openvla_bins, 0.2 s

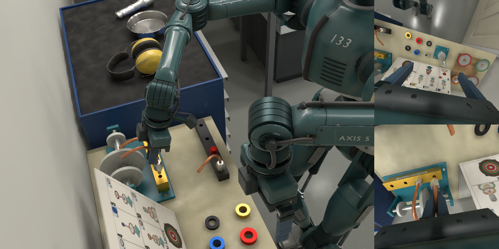R -92 86 1135, -15 74 65, 29 67 -68, 7. L 137 144 764, 10 69 71, 33 65 -68, 110. Base. Camera 997, -10 -69 -71

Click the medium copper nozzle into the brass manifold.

128 134 134 128 128 130 1 128 128 128 128 128 128 255 128 128 128
